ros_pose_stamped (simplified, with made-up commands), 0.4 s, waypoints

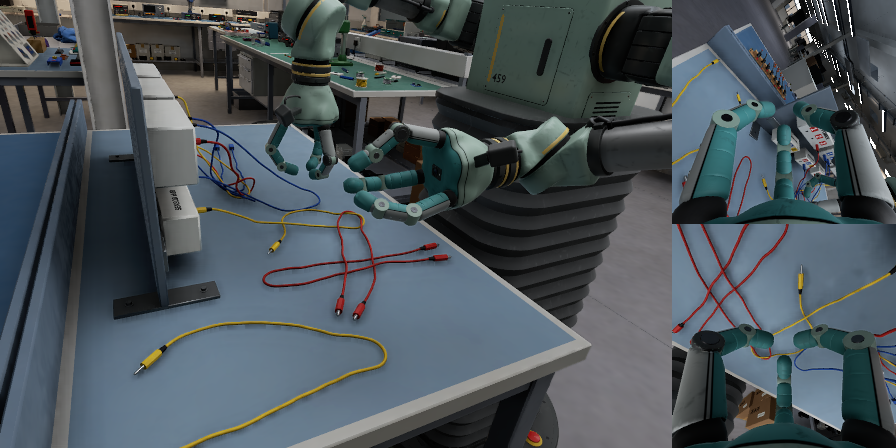R 531 -1 128, 1 0 -100, 26 -97 0, 26, tips 0 -21 133, 18 10 133, -18 11 133. L 570 250 216, 98 -14 -10, 10 -1 99, 25, tips 0 21 147, 18 -10 146, -18 -10 146. Base. Camera 791 623 384, -41 -79 -46, -90 42 8
right_pose: {position: {x: 0.5313, y: -0.0014, z: 0.1284}, orientation: {x: -0.991, y: -0.131, z: -0.003, w: 0.002}}
right_gripper: {position: 0.0259}
right_thumb: {thumb_x: 0.0000, thumb_y: -0.0212, thumb_z: 0.1327}
right_index: {index_x: 0.0178, index_y: 0.0100, index_z: 0.1327}
right_middle: {middle_x: -0.0182, middle_y: 0.0109, middle_z: 0.1325}
left_pose: {position: {x: 0.5702, y: 0.2499, z: 0.2161}, orientation: {x: 0.560, y: 0.487, z: 0.438, w: 0.507}}
left_gripper: {position: 0.0253}
left_thumb: {thumb_x: 0.0000, thumb_y: 0.0208, thumb_z: 0.1469}
left_index: {index_x: 0.0179, index_y: -0.0100, index_z: 0.1464}
left_middle: {middle_x: -0.0178, middle_y: -0.0104, middle_z: 0.1461}
base: {forward: 0.0000, left: 0.0000, turn_left: 0.000}

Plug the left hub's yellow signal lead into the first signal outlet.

right_pose: {position: {x: 0.5447, y: -0.0047, z: 0.1157}, orientation: {x: -0.919, y: -0.393, z: -0.002, w: 0.002}}
right_gripper: {position: 0.0264}
right_index: {index_x: 0.0176, index_y: 0.0098, index_z: 0.1324}
right_middle: {middle_x: -0.0191, middle_y: 0.0118, middle_z: 0.1322}
left_pose: {position: {x: 0.5711, y: 0.2501, z: 0.2155}, orientation: {x: 0.560, y: 0.488, z: 0.438, w: 0.507}}
left_gripper: {position: 0.0251}
left_index: {index_x: 0.0181, index_y: -0.0100, index_z: 0.1463}
left_middle: {middle_x: -0.0179, middle_y: -0.0104, middle_z: 0.1461}
